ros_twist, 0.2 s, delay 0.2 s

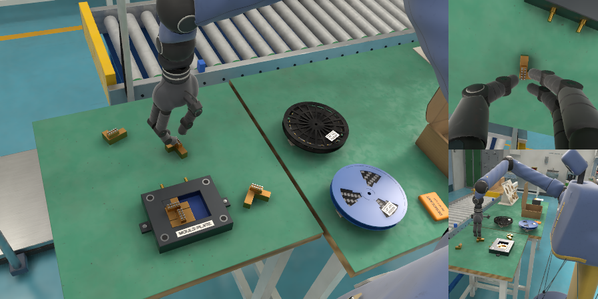R 717 0 63, 0 -1 -100, -14 99 -1, 15, tips 0 -20 176, 15 18 178, -15 18 178. Camera 84 294 805, 54 -38 -75, -48 -87 10

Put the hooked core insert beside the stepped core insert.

twist: {linear: {x: 0.001, y: -0.003, z: -0.043}, angular: {x: 0.00, y: 0.00, z: 0.00}}
gripper: {position: 0.016}
thumb: {thumb_x: 0.000, thumb_y: 0.000, thumb_z: 0.000}
index: {index_x: 0.000, index_y: 0.000, index_z: 0.000}
middle: {middle_x: 0.000, middle_y: 0.000, middle_z: 0.000}
